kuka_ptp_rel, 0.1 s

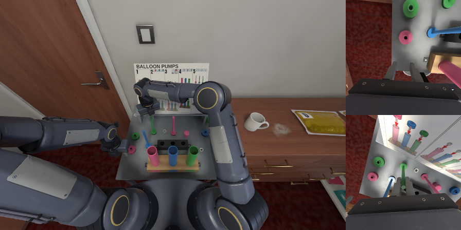R joints -29 62 20 65 -34 73 26, 488 128 173, 0 0 -100, 50 -87 0, 11. L joints -3 10 -12 136 -32 35 17, 293 260 123, 0 0 -100, 0 -100 0, 36. Torso joints 516. Base. Camera 49 1 744, 63 0 -78, 0 -100 0

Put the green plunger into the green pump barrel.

R: PTP_REL {A1 0.47, A2 -2.91, A3 0.28, A4 3.29, A5 0.45, A6 -0.21, A7 0.48}
R: GRIP(0.0)
